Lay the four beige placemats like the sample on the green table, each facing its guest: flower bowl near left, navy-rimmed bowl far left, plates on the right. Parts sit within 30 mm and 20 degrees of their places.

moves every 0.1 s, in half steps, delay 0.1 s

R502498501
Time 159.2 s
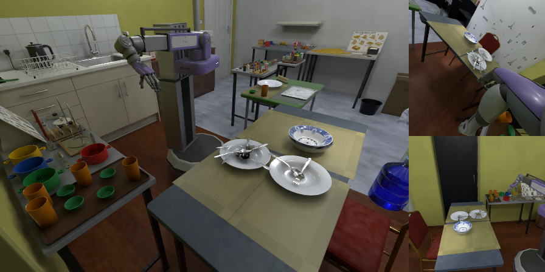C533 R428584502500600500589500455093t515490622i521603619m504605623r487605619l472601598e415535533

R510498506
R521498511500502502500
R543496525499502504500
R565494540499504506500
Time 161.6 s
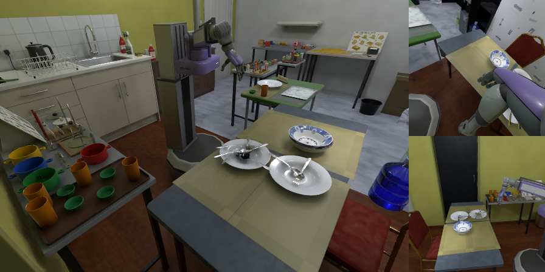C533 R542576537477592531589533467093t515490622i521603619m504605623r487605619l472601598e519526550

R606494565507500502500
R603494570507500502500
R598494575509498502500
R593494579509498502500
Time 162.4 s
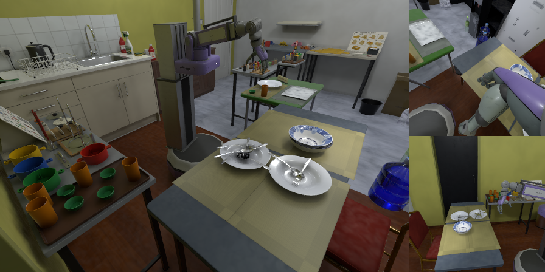C533 R579574568471587539587541473093t515490622i521603619m504605623r487605619l472601598e552525571

R562492604509498504500
R557492608509500504500
R553492609509498504500
R549492610509498504500
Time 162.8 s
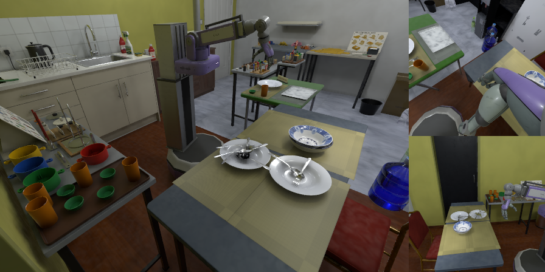C533 R591573589467584543586546476093t515490622i521603619m504605623r487605619l472601598e563524585

R547494602512498505500
R550494589512500505500
R544494564509500504500
R534496537
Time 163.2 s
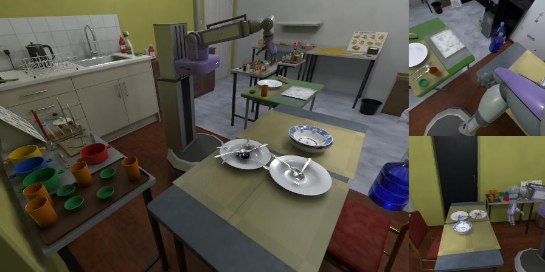C533 R601571607464580548584550480093t515490622i521603619m504605623r487605619l472601598e572524597

R521498518
R510498506502500500500
hold
hold
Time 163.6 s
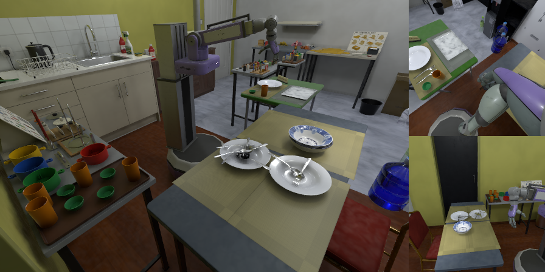C533 R604571609463579549584551481093t515490622i521603619m504605623r487605619l472601598e575524598

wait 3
R498498499
hold
hold
R498498499
Rm500499500
Ri498500500m500485501r500493502l500498501
Ri496500500m500461494r500464501l501481507
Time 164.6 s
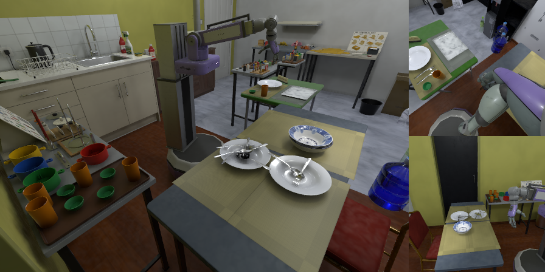C533 R604571609463579549584551481093t515490622i521603619m504604623r487605620l472601598e575524598

Ri495500500m501442477r501442485l504457503
Rm502449466r503439464l509440482
Rm502471471r504462462l509452467
Rm501490484r503484472
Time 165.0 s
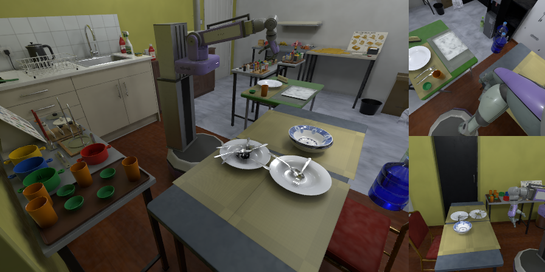C533 R604571609463579549584551481068t515490622i516603619m505542598r490540598l477547595e575524598

Rm501497493r501496490l502495487
Rr500499494l502498494
R494500493t500504500i499497501
R488504484500504498500t500508500i499494502r500500497
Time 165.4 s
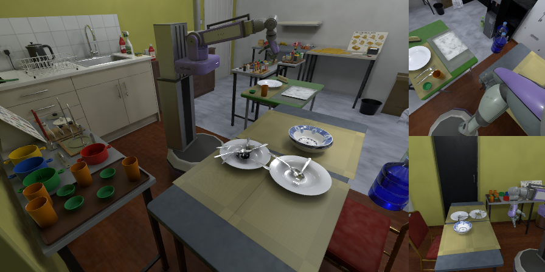C533 R604571609463579549584551481065t515490622i516603619m506536587r491532580l481533572e575524598

R479512464499510496500t500510500i500491503
R472522443497514497500t500510499i500490502
R466528420495518495500t500510496i500490497
R467534403495522495500t500511489i500490491
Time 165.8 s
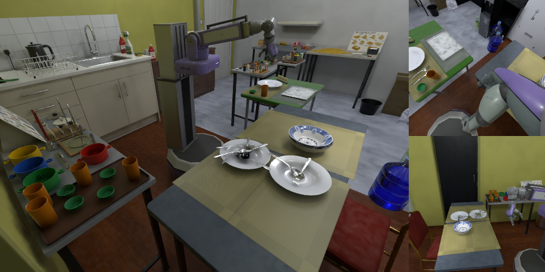C533 R599575599470581550583548473045t515504621i515590621m507536587r491532578l482532571e568527591

R466536393494526493500t500510487i500490486
R467536389492526494500t501510489i501490487
R465536387492524494500t501509493i501490492
R461536390493524496500t502510495i502490497
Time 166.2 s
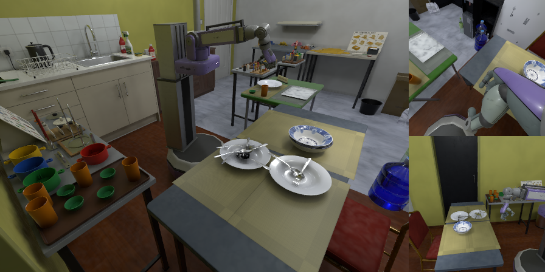C533 R593582578482584552579544457025t516517607i516577606m507536587r491532578l482532571e559533577

R456538393491524496500t501510497i501491499
R450538395491526496500t501510498
R443538398491526496500t500503499i501495499
R437538400491526496500
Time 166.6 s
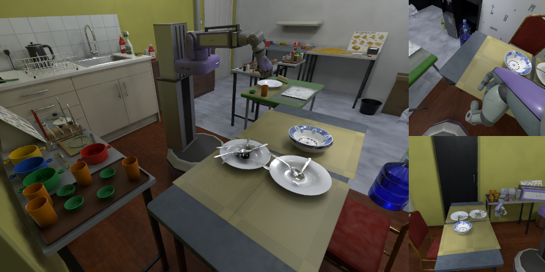C533 R584590557493586550572539442009t517528604i517568605m507536586r491532578l482532571e549539565

R432540405489526496500t500499500i500497500
R429540408489528496500t500502500
R426540413489528496500t500503500i500499500
R424542415489528498500t500501499i500497499
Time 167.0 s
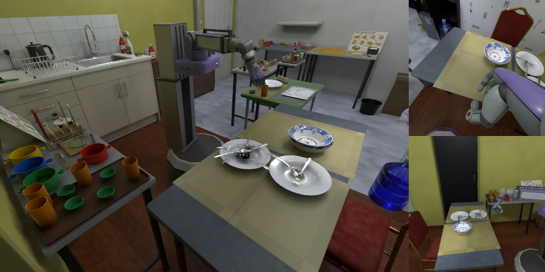C533 R572597541503589546562534430008t517528604i518566605m507536586r491532578l482532571e539544558

R423544420489528498500t500504498i501494497m500499497r500499496l501500497
R421544420489530498500t500499500i500499500m499500500r500500499l501500500
R421546418489530498500t500500501i499502501m500500501l500500501
R426544415487530499500m500501502r500500501
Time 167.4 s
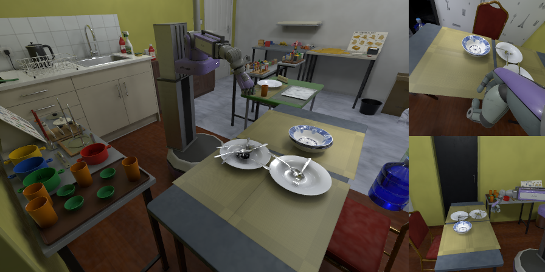C533 R555607523514592538546528416005t517530603i518563604m506536586r491531577l482532570e523553549

R432544411487530499500
R439542408488528501500i500501500
R440542403490528500500
R444542402490528500500
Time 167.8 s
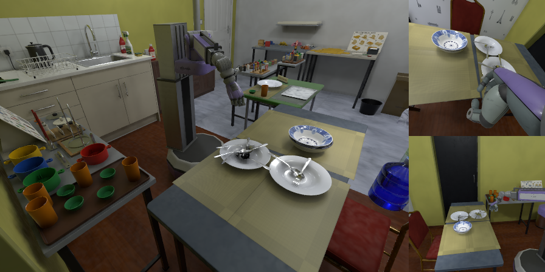C533 R544615507520594529531522408006t517530604i518565605m506537587r491531578l481532570e516558543

R444542402488528501500
R444542404488528503500
R444540402488528503500
R444540402488528503500
